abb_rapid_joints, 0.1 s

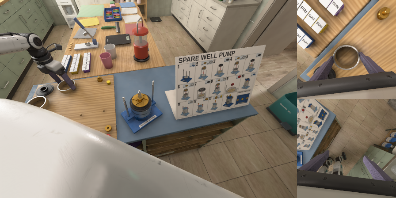R joints 148 70 -115 100 -65 115 -119, 360 -399 1201, 0 0 -100, -48 -88 0, 128. L joints 95 80 -120 63 103 -69 -21, 377 657 854, 0 0 -100, -2 -100 0, 95. Torso joints 399. Base. Head 23 54. Camera 137 28 1357, 54 23 -81, 39 -92 0
T_ROB_R: MoveAbsJ [147.7,69.7,-115.2,100.4,-65.2,115.4,-119.5], vmax, fine, tool0;
T_ROB_R: g_MoveTo 128.0;
T_ROB_L: MoveAbsJ [95.1,80.2,-120.0,63.0,102.6,-68.6,-20.8], vmax, fine, tool0;
T_ROB_L: g_MoveTo 95.3;
Set_torso [398.7];
Set_base [0.0,0.0,0.0];
Set_head [22.8,54.4];

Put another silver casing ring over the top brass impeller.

T_ROB_R: MoveAbsJ [147.7,69.8,-115.2,100.4,-65.3,115.5,-119.6], vmax, fine, tool0;
T_ROB_L: MoveAbsJ [98.2,81.9,-118.1,65.2,99.6,-72.6,-19.4], vmax, fine, tool0;
T_ROB_L: g_MoveTo 86.4;
Set_head [22.7,54.3];
